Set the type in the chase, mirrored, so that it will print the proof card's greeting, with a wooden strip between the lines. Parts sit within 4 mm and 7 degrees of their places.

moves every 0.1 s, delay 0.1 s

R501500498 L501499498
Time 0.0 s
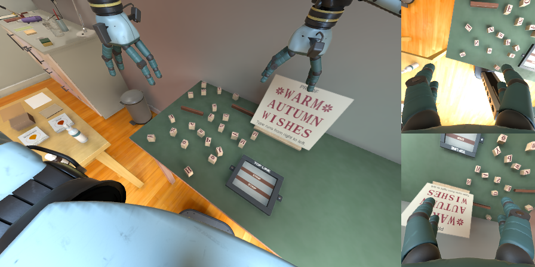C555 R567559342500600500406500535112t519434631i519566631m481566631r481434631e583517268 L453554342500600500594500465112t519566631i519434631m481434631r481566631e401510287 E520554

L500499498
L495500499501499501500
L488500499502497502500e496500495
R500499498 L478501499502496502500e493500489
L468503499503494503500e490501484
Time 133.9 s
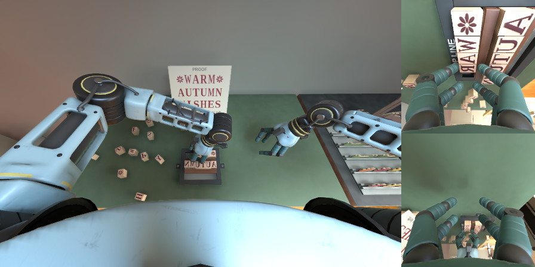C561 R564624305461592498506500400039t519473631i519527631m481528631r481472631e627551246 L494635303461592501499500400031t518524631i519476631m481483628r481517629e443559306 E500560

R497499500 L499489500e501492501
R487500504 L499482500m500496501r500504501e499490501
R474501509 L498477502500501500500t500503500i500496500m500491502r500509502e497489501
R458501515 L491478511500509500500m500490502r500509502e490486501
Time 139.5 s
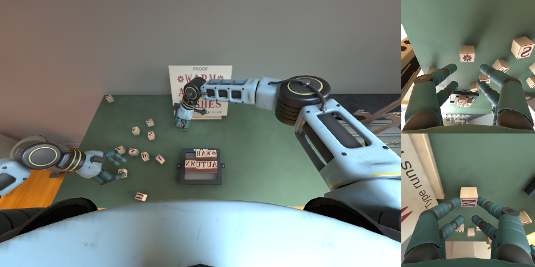C561 R476634341461592498506500400026t519481631i519522631m481514629r481486629e560560305 L423629284538592508479500598039t518528631i519473631m481473631r481528631e379555210 E500560

R502467494500491500500
R504471489500480500500
R506479482499468500500
R509486478499458500500
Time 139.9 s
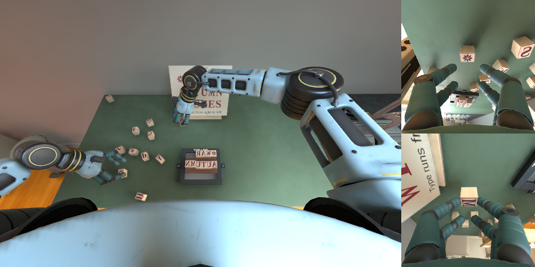C561 R476623339462592493519501402026t519481631i519523631m481513629r481487628e562555305 L423629284538592508479500598039t518528631i519473631m481473631r481528631e379555210 E500560

R510492475499452500500
R511495473500448501500
R512498473500447501500
R513499473500447500500
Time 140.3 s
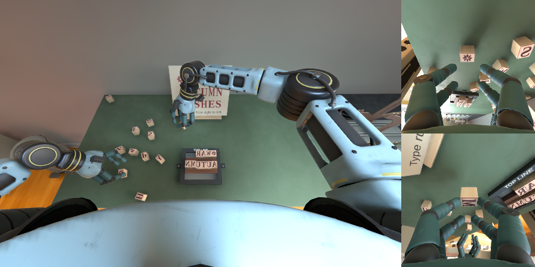C561 R480620330472592474568500427026t519481631i519523631m481513629r481487628e560556305 L423629284538592508479500598039t518528631i519473631m481473631r481528631e379555210 E500560

R514500474500446500500
R514499475500446500500
R514499476499446500500
R514499476499446499500e481494498
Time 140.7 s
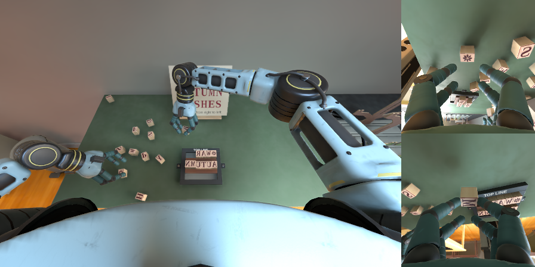C561 R484620322492592462598501481026t519481631i519523631m481513629r481487628e555557305 L423629284538592508479500598039t518528631i519473631m481473631r481528631e379555210 E500560

R514500477500447499500
R514500478500447500500
R514499479500447500500
R514499480500446500500
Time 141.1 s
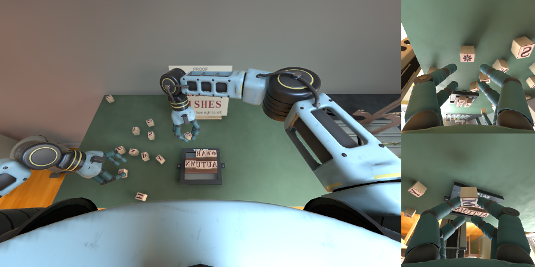C561 R489621314517592465590500543026t519481631i519523631m481513629r481487628e550555305 L423629284538592508479500598039t518528631i519473631m481473631r481528631e379555211 E500560

R513499481500446499500
R512500481500447499500
R511502482499450499500
R510505484499453500500
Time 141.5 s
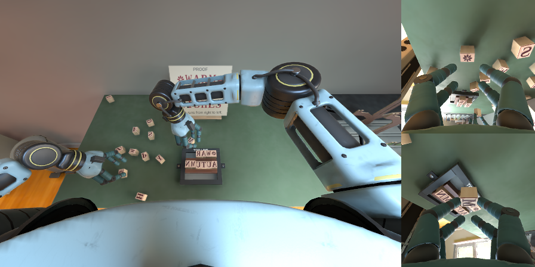C561 R494621308534592482547499588026t519481631i519523631m481513629r481487628e548553305 L423629284538592508479500598039t518528631i519473631m481473631r481528631e379555211 E500560

R508510487499461500500
R506513490500470500500
R504511493500482500500
R502506496500491500500
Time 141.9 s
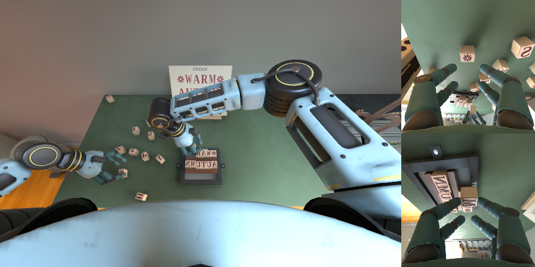C561 R496624305539592498505500600026t519481631i519523631m481513629r481487628e548552305 L423629284538592508479500598039t518528631i519473631m481473631r481528631e379555211 E500560

hold
hold
hold
R500506496500499500500
R500513494
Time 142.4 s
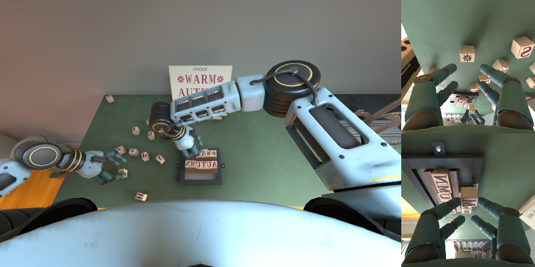C561 R496625304539592500500500600026t519481631i519523631m481513629r481487628e548552305 L423629284538592508479500598039t518528631i519473631m481473631r481528631e379555211 E500560

R500516494500499501500
R501515496
R501511497
R501506497
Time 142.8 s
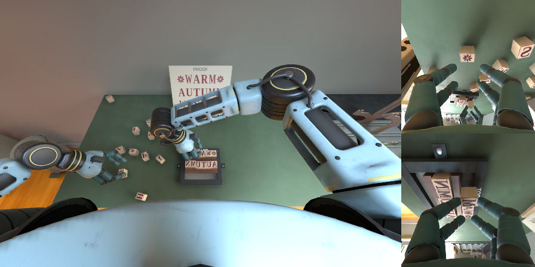C561 R496630303539592500499500600026t519481631i519523631m481513629r481487628e547554304 L423629284538592508479500598039t518528631i519473631m481473631r481528631e379555211 E500560

hold
R501501498
R501504498
R502507499
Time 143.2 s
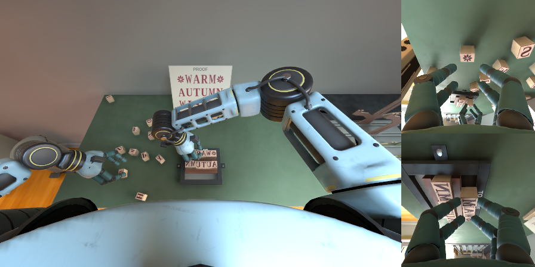C561 R496632302539592500499500600026t519481631i519523631m481513629r481487628e547555304 L423629284538592508479500598039t518528631i519473631m481473631r481528631e379555211 E500560

R502508500
R503507500
R502505500
R502503499
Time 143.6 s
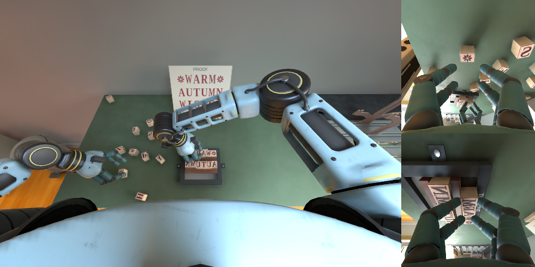C561 R496634302539592500499500600026t519481631i519523631m481513629r481487628e547556304 L423629284538592508479500598039t518528631i519473631m481473631r481528631e379555211 E500560

R501502499
hold
hold
L502508498
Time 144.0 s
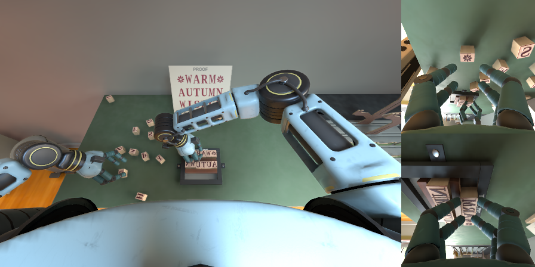C561 R497635303539592500499500600025t518481631i519523631m481513629r481487628e547557304 L423629284538592508479500598039t518528631i519473631m481473631r481528631e379555211 E500560

L502516498
L502520498
L501517499
L501511499e496495508
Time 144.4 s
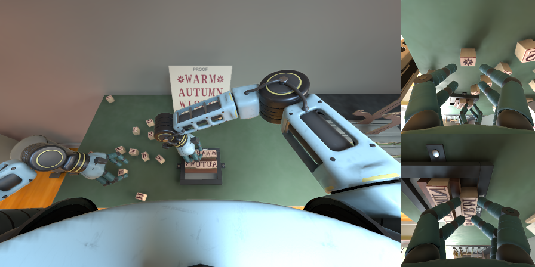C561 R497635303539592500499500600025t518481631i519523631m481513629r481487628e547557304 L423633284538592508479500598039t518528631i519473631m481473631r481528631e378555213 E500560

Rt500503499i500492498 L501507499t500495500i500505500m500504501r500495500e496493507
Rt500501500i500497499 L501503499e498496504
Rt500499500i500501500m500501500r500499500 Lt500495500i500505500m500504500e499498502
Rt500497500i500503500m500503500r500497500 Lt500495500i500505500m500505500r500495500
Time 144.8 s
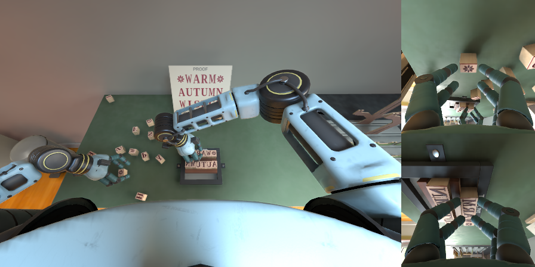C561 R497635303539592500499500600026t518481631i519523631m481513629r481487628e547557304 L423636284538592508479500598033t518524631i519475631m481475631r481525631e377553215 E500560

Rt500496500i500503500m500504500r500496500 Lt500495500i500505500m500505500r500495500
Rt500497500 Lt500499500i500502500m500501500r500499500
Ri500501500 Lt500497499i500507498m500505499r500495499
Rt500498500i500498500 Lt500495498i500509497m500506498r500494498
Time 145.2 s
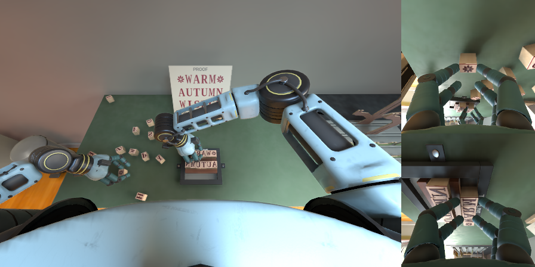C561 R497635303539592500499500600032t518478631i519526631m481516629r481483628e547557304 L423637284538592508479500598027t518521632i519478632m481480631r481520631e377553215 E500560

R501499499 L501498499t500493498i500511497m500508498r500492498
R501495500 L501492499m500506498
R502489500 L501484499
R502482500m500503501r500497501 L501474499
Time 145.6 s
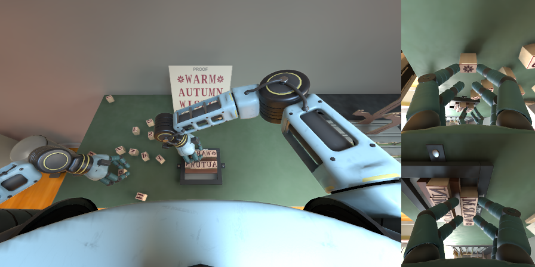C561 R497635303539592500499500600032t518477631i519524631m481517629r481483628e547557304 L423636284538592508479500598025t518521631i519479631m481486629r481514629e377553215 E500560

R503477499t500496500i500504500m500509502r500492502 L503467501
R515477499m500509502r500491502 L510468509500501500500
R529481500501501499500i500503500m500508502 L522472519500502500500
R547487501500502499500r500495501 L536479531500503500500
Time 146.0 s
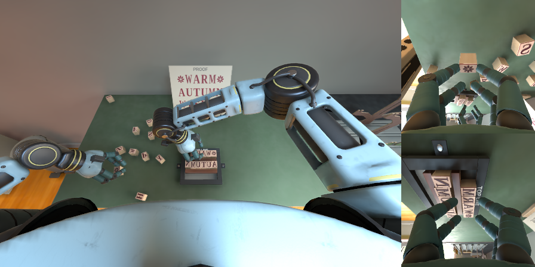C561 R498628303538592501499500600037t518474631i519526631m481523630r481477630e550553305 L424627285538592508479500598025t518521631i519479631m481488629r481513629e378552212 E500560

R560492502 L547485539500504500500
R569496502500503500500 L556491541500505500500
R574497501500503500500m500501500 L563496540500506499500
R576496500500504499500 L568498534501506499500
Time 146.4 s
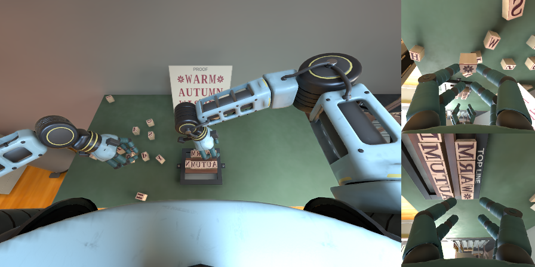C561 R516625303538592500501499600039t518473631i519527631m481527631r481473631e567548305 L438621297538592506483500599025t518521631i519479631m481488629r481513629e373552233 E500560

R577494500e569485477 L572499528501506499500e519493593
R577493500499503499500e569485469 L575499519501507499500e529492587
R577492500499503499500 L576500510501507500500e536493580
R577492500499504499500 L573502500501507500500e541497569
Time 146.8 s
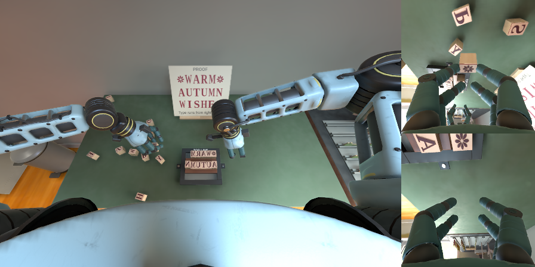C561 R541623304538592499504499600039t518473631i519527631m481528631r481473631e591544298 L461621307539592503491501600025t518521631i519479631m481488629r481513629e378550264 E500560

R577492500500504499500 L568505493501506499500e543500559
R576492500 L556510488500505499500
R575492500500503499500 L543513487
R572493500500503499500 L526511490500502499500
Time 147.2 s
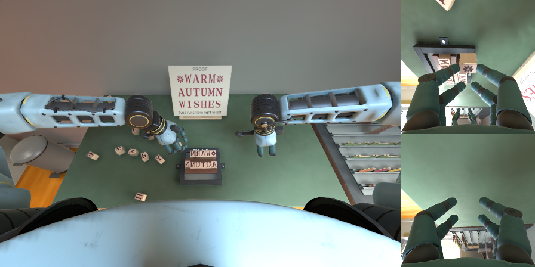C561 R566620304538592497509499600039t518473631i519527631m481528631r481473631e612541280 L483622306538592500499500600025t518521631i519479631m481488629r481513629e392549285 E500560

R567493500500503499500
R556494499
R544495499500502498500
R528497499
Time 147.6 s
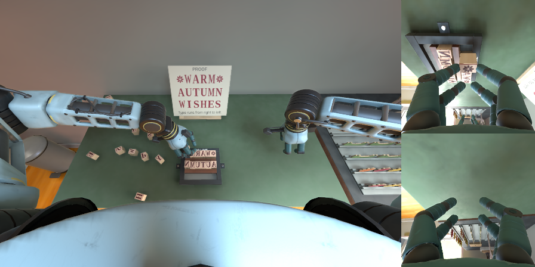C561 R589618304537593496512499599039t518473631i519527631m481528631r481473631e624546259 L490625304539592499500501600025t518521631i519479631m481488629r481513629e397551290 E500560

hold
hold
hold
hold
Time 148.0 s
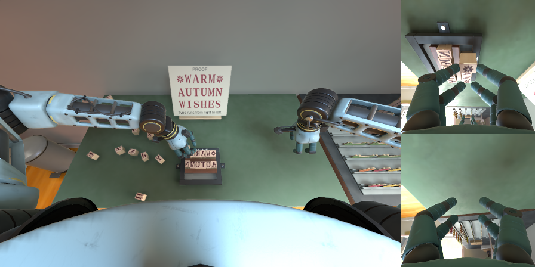C561 R596617304538592496513499599039t518473631i519527631m481528631r481473631e626547253 L490625304539592499500500600025t518521631i519479631m481488629r481513629e397551290 E500560

R499499499500500500500
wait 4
R499500499 L499500499
R498500500
hold
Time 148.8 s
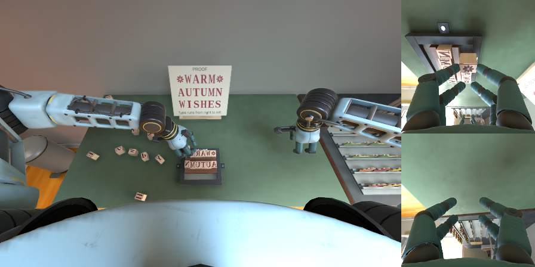C561 R596617304539592496513499599039t518473631i519527631m481528631r481473631e626547253 L490625304539592500500500600025t518521631i519479631m481488629r481513629e397551290 E500560

R499499499
hold
hold
hold
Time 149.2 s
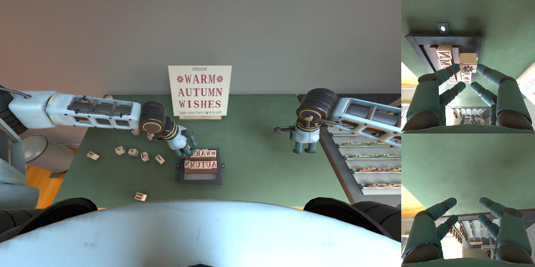C561 R596617304539592496513499599039t518473631i519527631m481528631r481473631e626547253 L490625304539592499500500600025t518521631i519479631m481488629r481513629e397551290 E500560

L499506497
L499513496
L499517496
L500516497
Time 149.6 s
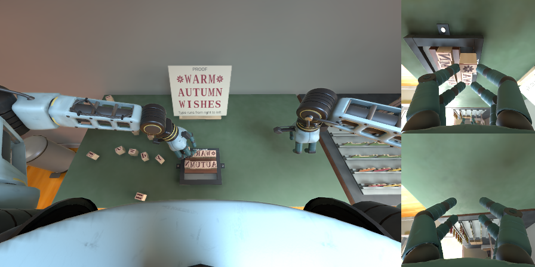C561 R596617304539592496513499599039t518473631i519527631m481528631r481473631e626547253 L490628303539592499500501600025t518521631i519479631m481488629r481513629e397552290 E500560

L501510497
L502505497
L501502497
L500502498
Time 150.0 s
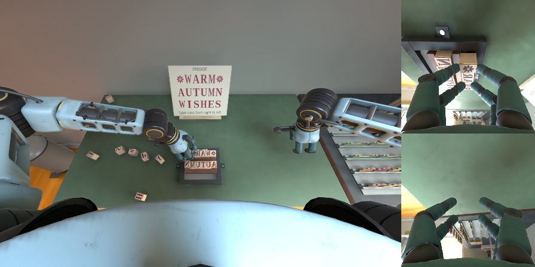C561 R596617304539592496513499599039t518473631i519527631m481528631r481473631e626547253 L490631303539592499500501600025t518521631i519479631m481488629r481513629e398554291 E500560

L500504499
L499507499
L499508499
L499507500
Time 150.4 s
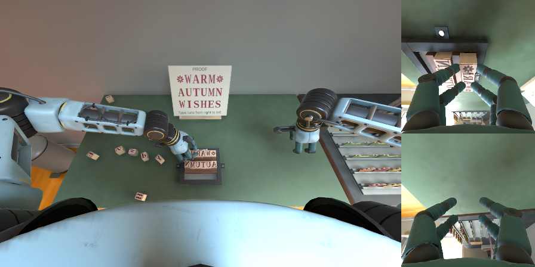C561 R596617304539592496513499599039t518473631i519527631m481528631r481473631e626547253 L490633303539592500500500600025t518521631i519479631m481488629r481513629e398555291 E500560

L499505500
L499503500
hold
hold
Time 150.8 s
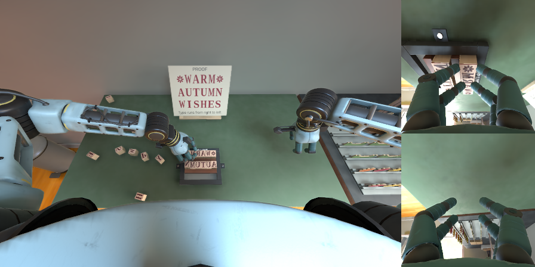C561 R596617304539592496513499599039t518473631i519527631m481528631r481473631e626547253 L490635303539592499500501600025t518521631i519479631m481488629r481513629e399556291 E500560

L500500499
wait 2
Lt500497499i500505499
Lt500499500i500499500
Lt500502500i500498500m500498500r500502500
Lt500504500i500496500m500496500r500504500
Lt500503500
hold
Lt500499500
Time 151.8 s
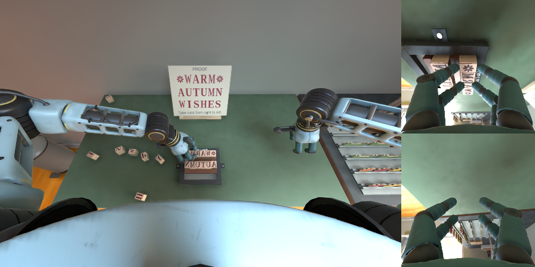C561 R596617304539592496513499599039t518473631i519527631m481528631r481473631e626547253 L490635303539592499500500600031t518524631i519477631m481485629r481515629e399556291 E500560

Lt500499500
L499497499i500498500
L499493500
L499486500i500501500m500497501r500504501
L500479500m500495502r500505502
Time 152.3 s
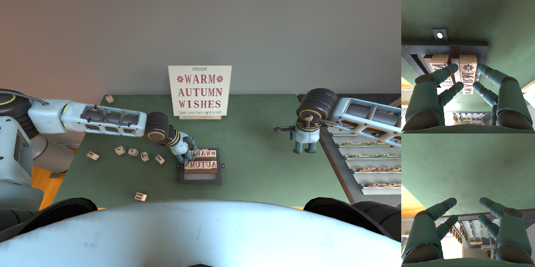C561 R596617304539592496513499599039t518473631i519527631m481528631r481473631e626547253 L490634303539592500500500600033t518523631i519475631m481484629r481516629e398556291 E500560

L492477502500494500500t500504500i500498500m500490502r500510502
L480479509500486500500
L462485515500475500500m500493501
L445490520500464500500r500504500
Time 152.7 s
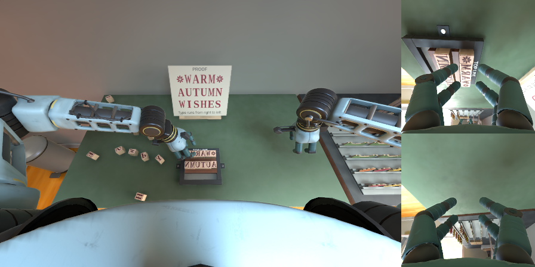C561 R596618304538592496513499599039t518473631i519527631m481528631r481473631e626547253 L488627304539592502494500600036t518526631i519474631m481476631r481524631e395553289 E500560

L433494520500456500500r500502500e459496447
L425497517500450500500e461498439
L420499512500448500500m500499500e466499434
L418499506500446501500
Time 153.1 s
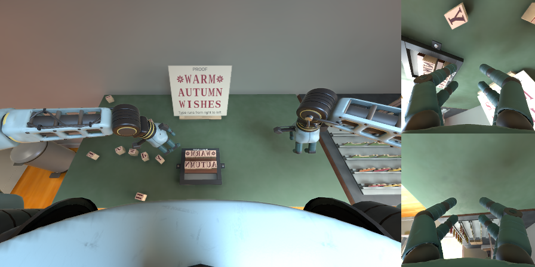C561 R596617304539592496513499599039t518473631i519527631m481528631r481473631e626547253 L468625312534592519449501586038t518527631i519473631m481473631r481527631e382551272 E500560

L420501500500448501500
L424504493500450501500
L433508490500457501500
L446513488500465501500
